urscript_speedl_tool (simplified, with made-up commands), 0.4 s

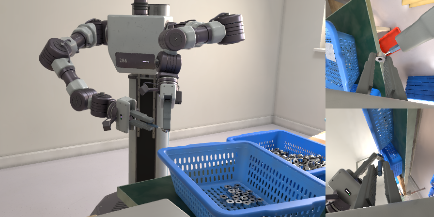R -23 336 1168, 81 13 -57, -6 99 16, 16. L 20 347 1139, -1 88 -48, -1 48 88, 19. Camera 459, 1 23 97, 100 -2 0

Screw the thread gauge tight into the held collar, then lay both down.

right: speedl(in_tool([0.000, 0.000, -0.002, -0.02, 0.00, 0.00]), a=5)
right: rq_move(236)
left: speedl(in_tool([0.000, 0.000, 0.000, 0.00, 0.00, 0.00]), a=5)
left: rq_move(255)
